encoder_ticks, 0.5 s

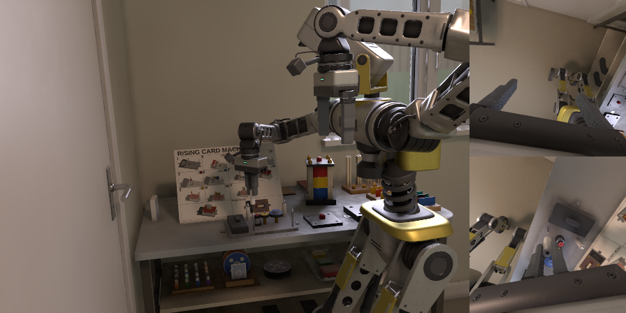R joints 55 62 -57 126 -102 100 20, 348 -246 915, -1 0 -100, 61 -79 -1, 15. L joints 7 121 28 120 -45 101 -139, 269 301 1179, 0 0 -100, 0 -100 0, 110. Torso joints 404. Base. Camera 564 1043 1293, -12 -97 -19, -99 14 -6
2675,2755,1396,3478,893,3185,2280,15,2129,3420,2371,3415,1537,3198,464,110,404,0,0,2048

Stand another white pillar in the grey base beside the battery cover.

2640,2758,1376,3476,845,3144,2257,0,2129,3420,2371,3415,1537,3198,464,110,404,0,0,2048
